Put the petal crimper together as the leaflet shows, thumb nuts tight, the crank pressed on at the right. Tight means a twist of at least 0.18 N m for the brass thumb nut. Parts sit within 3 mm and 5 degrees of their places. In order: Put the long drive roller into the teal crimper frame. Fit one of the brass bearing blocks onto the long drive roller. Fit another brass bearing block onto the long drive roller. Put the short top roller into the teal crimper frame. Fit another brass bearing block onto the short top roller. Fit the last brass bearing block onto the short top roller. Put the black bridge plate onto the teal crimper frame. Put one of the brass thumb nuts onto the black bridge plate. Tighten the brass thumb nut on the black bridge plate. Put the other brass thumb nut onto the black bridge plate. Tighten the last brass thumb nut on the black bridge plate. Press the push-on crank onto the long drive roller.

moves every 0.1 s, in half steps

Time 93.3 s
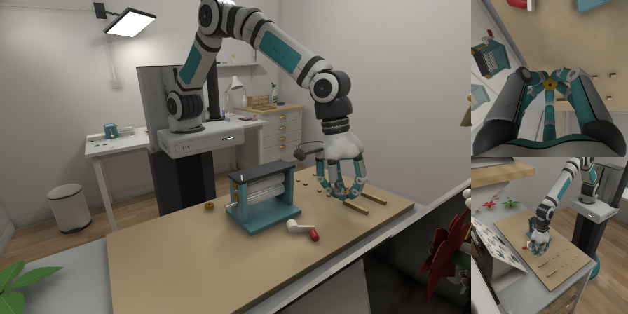C520 R564569383519596480565503576021t500483646i517494646m511516647r489516646l483495646e488458457

R459424522445446480500t500511494i487506492m490486491r509487491l515503491
R446422533444436492500t500512494i485506491m489485490r510486490l517504490
R433434544457432514500t500513493i484507490m488484489r511486490l518504489
R423452548474432535500
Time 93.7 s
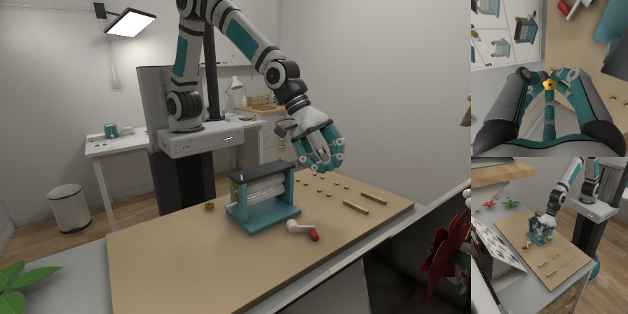C520 R555554388539583460533528590021t500483646i517494646m511515647r489516646l484495646e470443474

R419464547496434548500
R420470543516440558500
R429470533529450555500
R439470521535462548500
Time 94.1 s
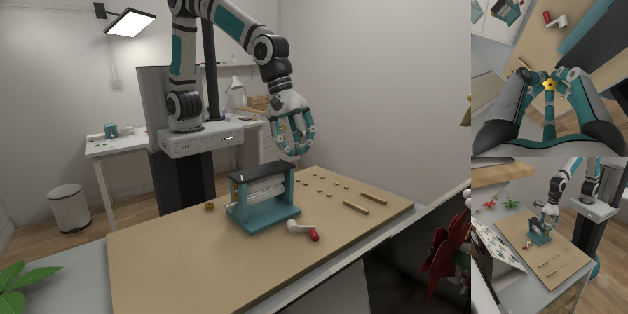C520 R538547398523594476477529593021t500483646i517494646m511515647r489516646l484495646e463441479

R451476514532476535500
R464482509524486525500
R478488505515492514500
R489494501508498508500
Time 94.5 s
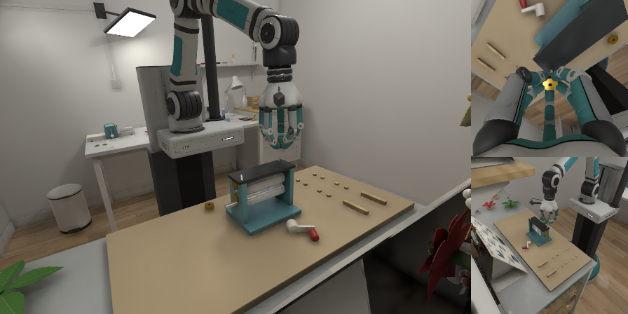C520 R528543401502600498457502590021t500483646i517494646m511515647r489516646l484495646e466442475

hold
hold
R496498501i485508491l518503490
hold
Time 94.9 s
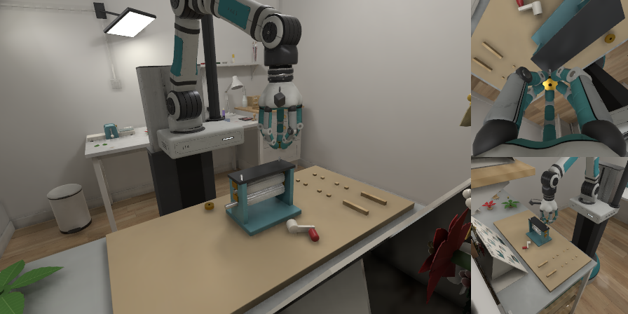C520 R528543402500600500457500590021t500483646i517494646m511515647r489516646l484495646e466443474

hold
hold
R498506499
R498516499
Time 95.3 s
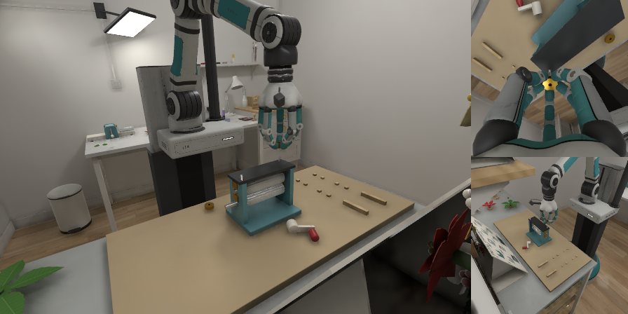C520 R528543401500600500457500590021t500483646i517495646m511516647r489516646l484495646e467443474

R498520499
R498520499
R498520499
R498518501
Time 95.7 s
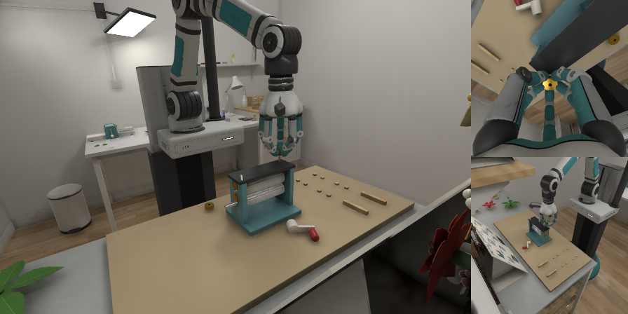C520 R528548401500600500457500590021t500483646i517495646m511516647r489516646l484495646e468443472

R498514501
R496512501
hold
R498500499
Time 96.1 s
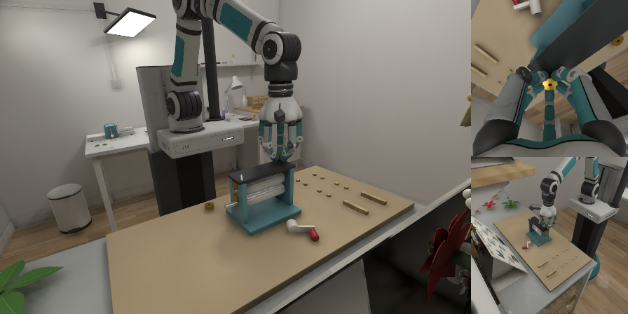C520 R528551401500600500457500590021t500483646i517495646m511515647r489516646l484495646e469444471

R498500501
hold
R498500501500506500500
R498500501500542500500t500512494i485509490
R496500501501582498500
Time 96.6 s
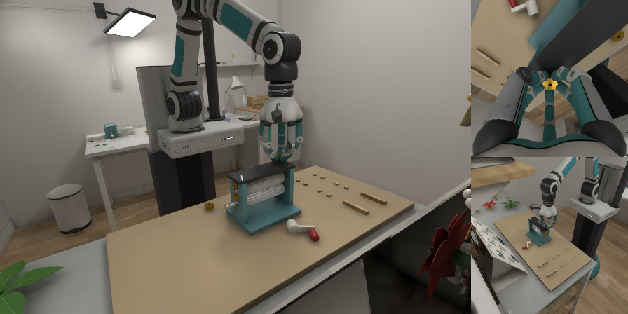C520 R528551401500600500470500595021t500483646i517495646m511515647r489516646l484495646e469444471

R496500501501600498500
R496500501500602500500
R496500501500602500500
R498500501500602500500
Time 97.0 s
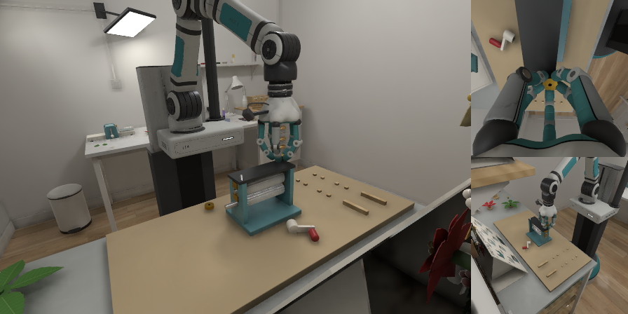C520 R528551401500600500544500590021t500483646i517495646m511515647r489516646l484495646e468444472

R498500501500604500500
R498500501500604500500
R498500501501602498500
R498500501501602498500
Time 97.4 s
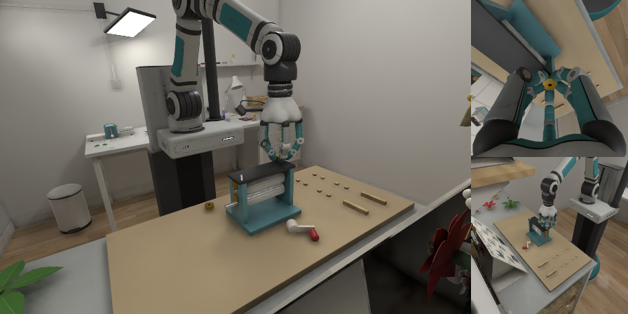C520 R527551401500600500594500534021t500483646i517495646m511515646r489516646l484495646e468444472

R498500501500604500500
R498500501500604500500
R498500501501602498500
R498500501501602498500
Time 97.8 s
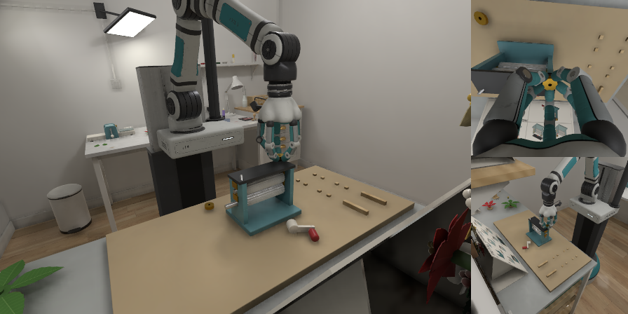C520 R527551401500600500591500458021t500483646i517495646m511515646r489516646l484495646e468444472

R499500502500602500500
R499500502500602500500
R499500502501604498500
R499500502501604498500
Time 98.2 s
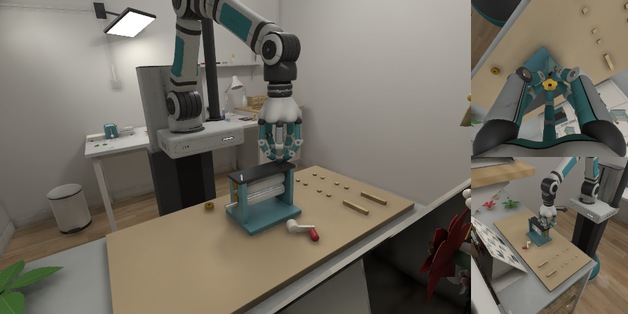C520 R527551401500600500535500406021t500483646i517495646m511515646r489516646l484495646e468444472

R499500502500602500500
R499500502500602500500
R499500502500604500500
R498500499500604500500
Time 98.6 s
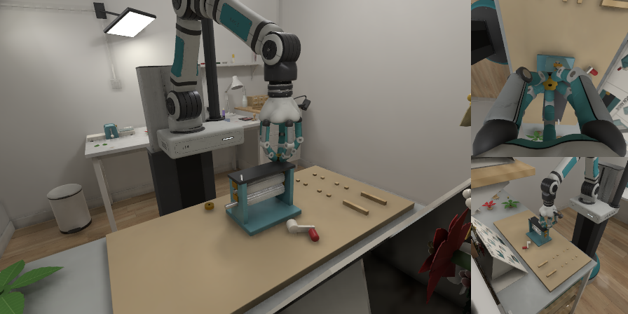C520 R528551402500600500459500409021t500483646i517495646m511516647r489516646l484495646e469444471

R498500499500602500500r512487491l518504489
R498500499498602499500
R498500499498602499500
R498500499501604498500
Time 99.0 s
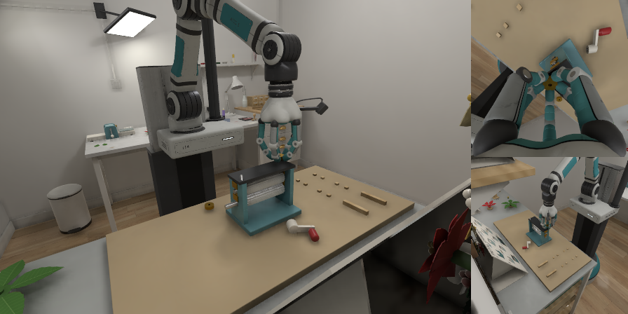C520 R528551401500600500407500463021t500483646i517495646m511516647r489516646l484495646e469444471

R498500499501604498500
R498500499500602500500
R498500499500602500500
R498500499500594500500
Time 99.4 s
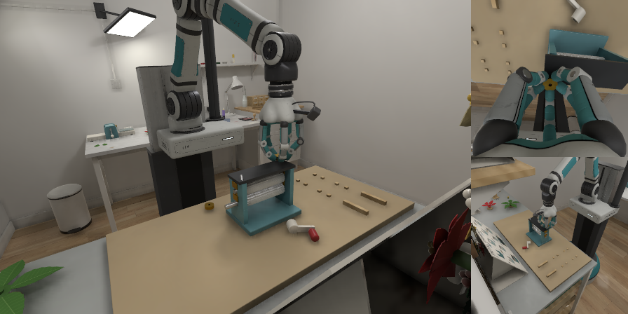C520 R528551401500600500408500539021t500483646i517495646m511516647r489516646l484496646e469444471

R498500501500556500500
R498500501
hold
hold
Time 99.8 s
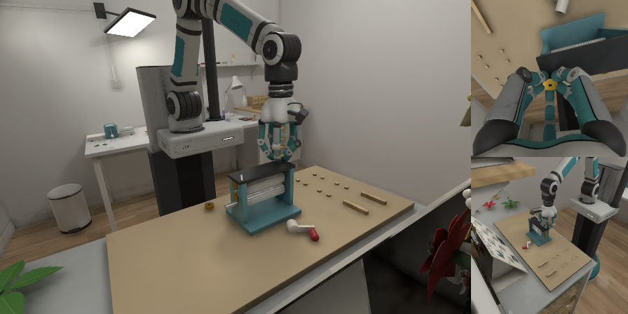C520 R528551401500600500420500560021t500483646i517495646m511516647r489516646l484496646e469444471

R496500501500496500500t500508496i489506494m492488493r508490494l513503493
R495498503500494500500t500502499i497502498m497496498r502497498l504501498
R495498503500490500500t500499500i501500500m500501500r500501500l499500500
R496500501500478500500m500501500r500501500
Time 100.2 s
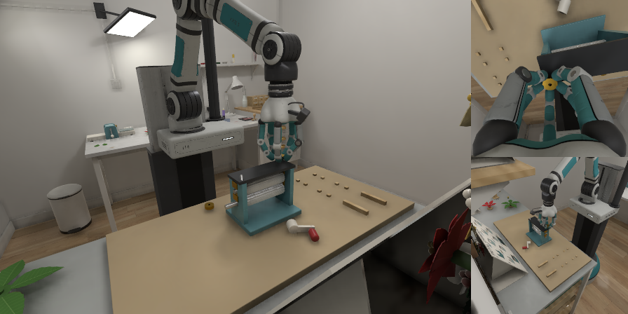C520 R528551401500600500417500556024t500481647i519494646m511517647r488517646l482495647e469444471

R496500501500444500500m501501500r500501500
R496498501500412500500t500500499i501500500r500501500l499500500
R496498501501398498500t500497499i503499499m503502499r498503499l497500499
R496498501501396498500t500496499i504498500m503503499r498503500l496500499
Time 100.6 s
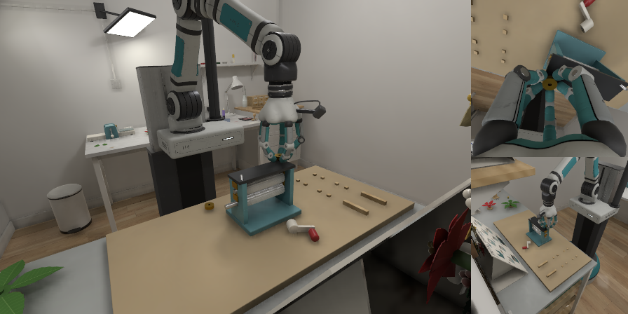C520 R528551401500600500400500494027t500479646i521494646m513518647r488519646l480494646e469444471

R498498501500398500500i504498500m502502500r499501500
R498498501498398499500t500498500i502499500l498499500
R498498499500398500500i500499500
R496498499500398500500r499500501
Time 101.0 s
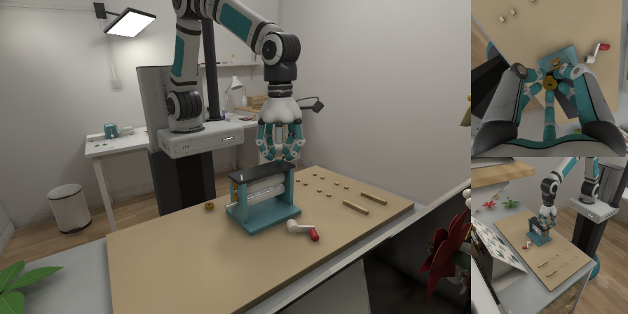C520 R528551401500600500433500426031t500477646i523493646m514520647r487519646l478494646e469444472

R498498499500398500500i499500501l499499501
R498498501500398500500
R498498501500396500500
R498498501500396500500
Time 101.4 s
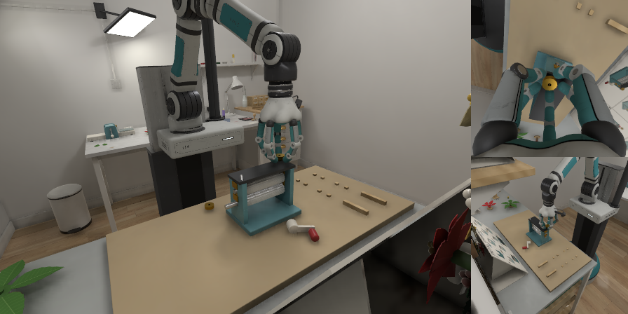C520 R528551401500600500504500400032t500476646i523493647m514520647r486520647l477493647e469444472

R498498501500398500500
R498498501500398500500
R496498499500398500500
R496498499500398500500
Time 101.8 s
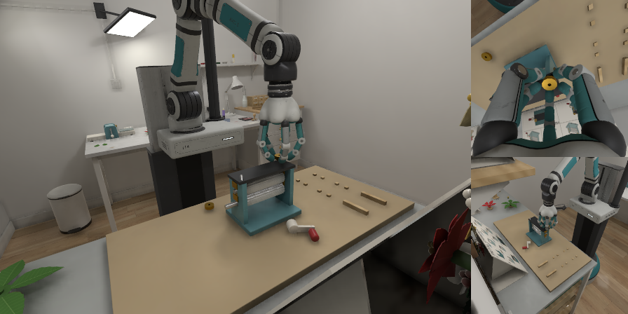C520 R528551401500600500566500425032t500476646i522493647m514520647r486520647l477493647e468444472

R498498501500398500500
R498498501500398500500
R498498501500398500500
R498498501500398500500
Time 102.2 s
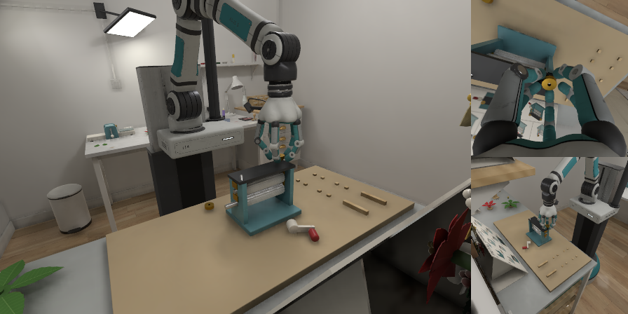C520 R528551401500600500600500492032t500476646i522493647m514520647r486520647l477493647e468444472

R498498501500396500500
R498498499500396500500
R496500499500398500500
R496500501500398500500
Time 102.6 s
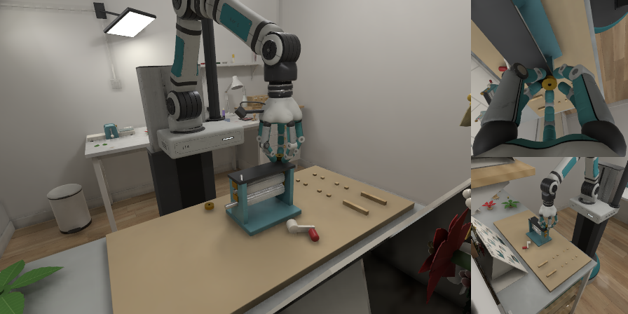C520 R528551401500600500570500571032t500476646i522493647m514520647r486520647l477493647e469444471

R498498501500398500500
R498496501500398500500
R498498501500398500500
R498498501500398500500
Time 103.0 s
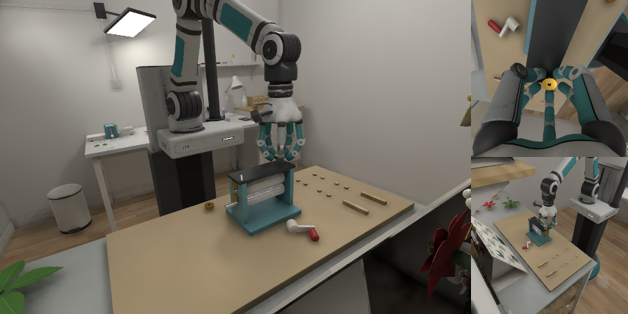C520 R528551401500600500500500600032t500476646i522493647m514520647r486520647l477493647e469444471

R498498501501398498500
R496498499501416498500
R496498499498458499500
R498498501498488499500
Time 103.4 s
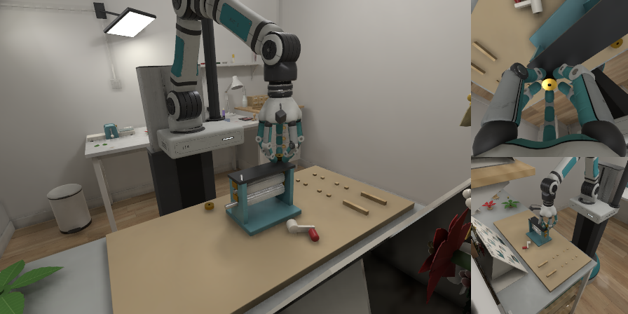C520 R528551401500600500454500589032t500476646i522493647m514520647r486520647l477493647e469444471

hold
hold
R498498501500504500500t500502501i496501500m498497500r502497500l504501500
R498498501500508500500t500504501i495502500m497495500r503495500l505501500
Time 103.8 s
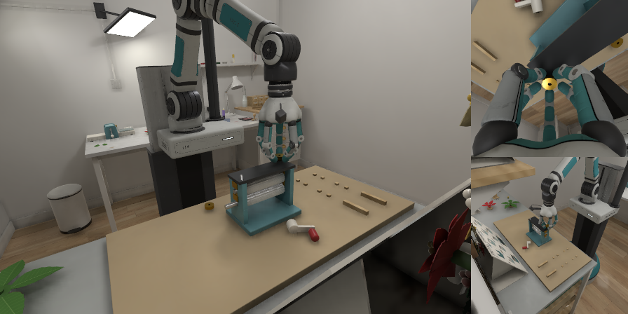C520 R528551401500600500454500589031t500477646i522493647m514519647r486519647l477493647e468444472

R498498501500512500500i495502500m497495500r503495500l505501500
R496498501500520500500t500506500i494502500m496495500r504495500l506502500
R498498501500554500500t500501499i499500499m499499499r504495499l506502499
R498498501500588500500t500503499i497501499m498498499r502498499l502501499
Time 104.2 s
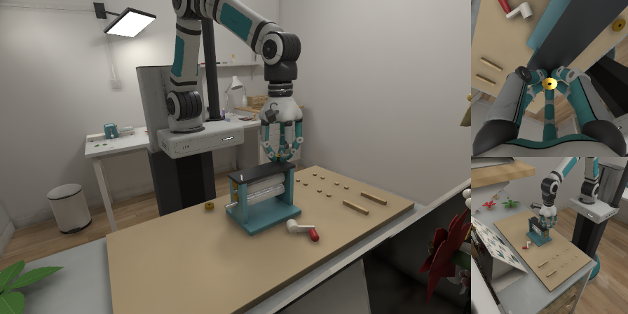C520 R528551401500600500484500599023t500479648i519493648m512516648r490515648l482494648e468444472

R496500501501602498500t500507496i490504494m494492495r505492495l508502495
R496498501501602498500t500513494i483507491m490487492r508487491l514504492
R496498501500602500500t500515492i480508488m488483489r511484488l518506489
R498498501500604500500m490484489
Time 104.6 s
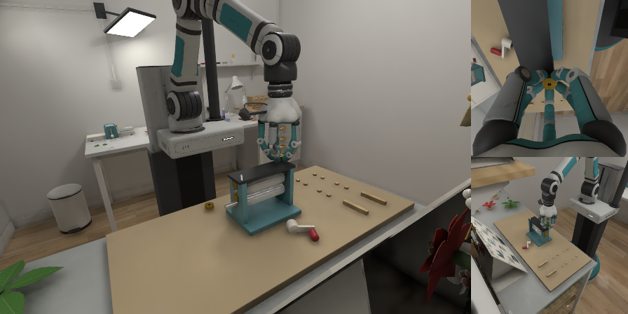C520 R528551401500600500558500582020t500481647i517494647m509515647r490514647l483494647e468444472

R498498501500604500500l518506489
R496496501500602500500
R497496503500602500500m492484490
R497498503501604498500
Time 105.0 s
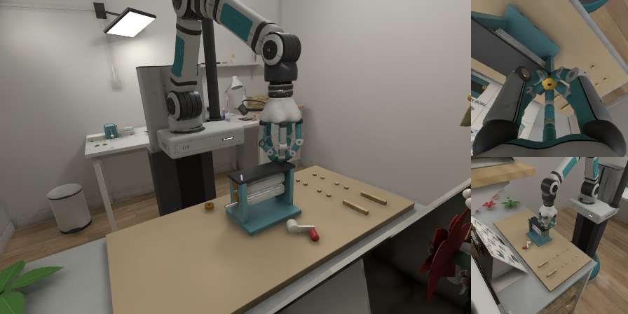C520 R528551401500600499598500518020t500481647i517494647m509515647r490514647l483494646e468444472

R497498503501604498500
R497496503502602501500
R497496503502602501500
R497498503500602500500m493483490r510483489
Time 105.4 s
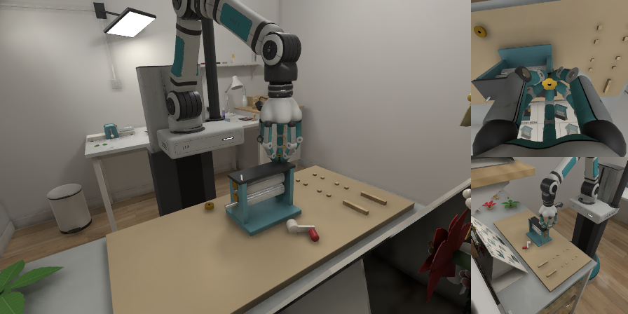C520 R528551401500600500583500444020t500481647i517494647m510515647r490514647l483494646e469444471

R497498503501604498500
R497496503501604498500
R497498503500602500500
R499498504500602500500
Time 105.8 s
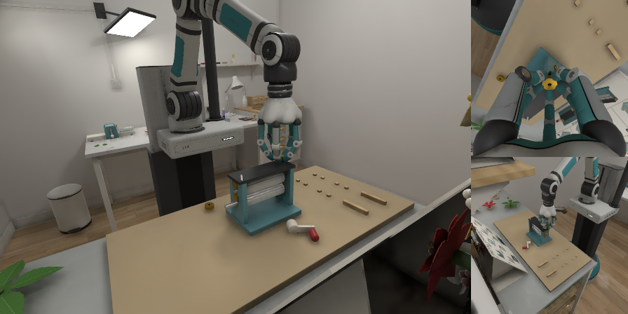C520 R528551401500600500529500404020t500481647i517494647m510515647r490514647l483494646e468444472

R499496504500604500500
R499498504500604500500m493482490
R499498502501602498500
R499498502501602498500
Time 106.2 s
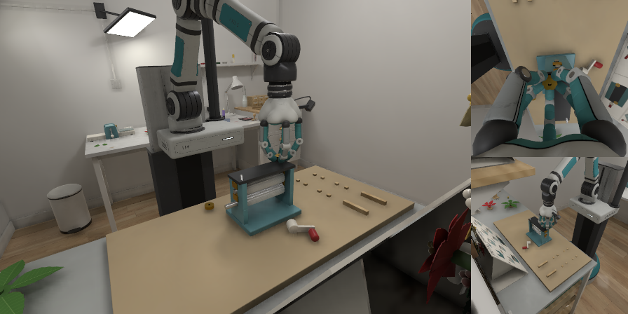C520 R527551401500600500453500412020t500481647i517494647m510515647r490514647l483495646e468444472

R499498502500602500500
R499498502500602500500
R499498502500604500500
R499498502501604498500m493481489r509483489l517506490
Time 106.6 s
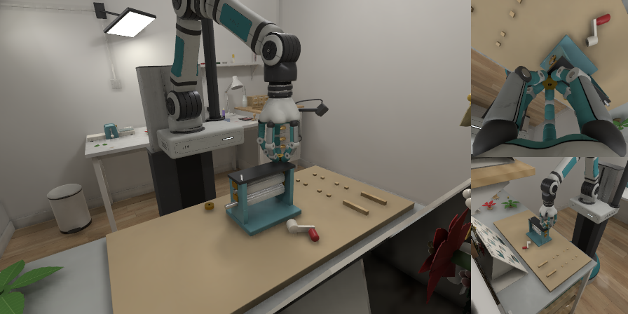C520 R528552401500600500402500479020t500481647i518494647m510515647r490514647l484495646e469444471

R499498502501602498500
R498498501500602500500
R498498501500602500500
R498498501500584500500
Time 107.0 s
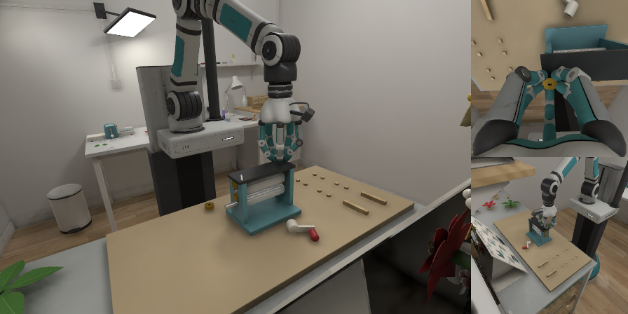C520 R528552402500600500411500545020t500481647i518494647m511515647r490514647l484495646e469444472

R498498501500544500500
hold
hold
R498496499500496500500t500511494i484506491m493486491r507486491l513505492
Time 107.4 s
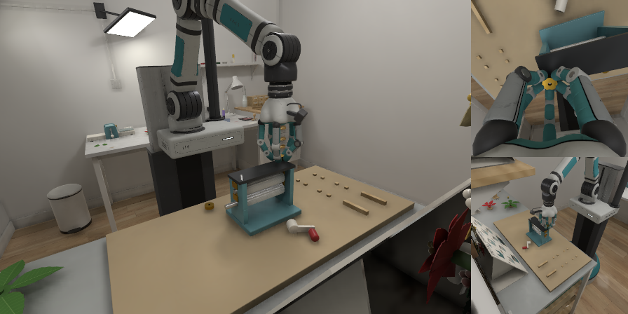C520 R528552402500600500421500561020t500481647i518494647m511515647r490514647l484495646e469444472

R496496499500494500500t500504498i494502497m498494497r503495497l505502497
R496496501501490498500t500499500i500499500m501500500r500501500l499500500
R496498501501480498500i501500500m501500500
R498498499500446500500t500499500i501500500m501500500r500501500
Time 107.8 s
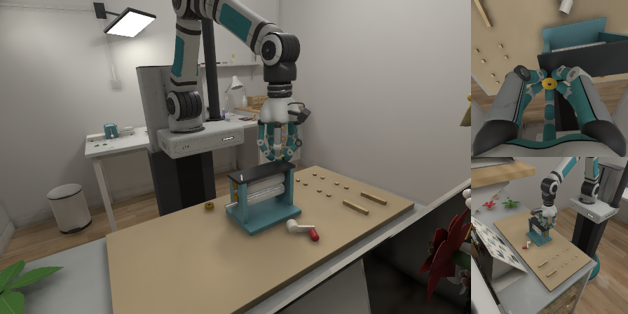C520 R528551402500600500413500549024t500479647i519494647m511516647r489515647l482493647e468444472

R498498499500412500500m501500500l500500499
R498498501500398500500t500498499i502499499m502501499r499502499l498500499
R498498501500396500500t500497499i504498499m503503499r497503499l496499499
R498498501500396500500i504498499r497504499
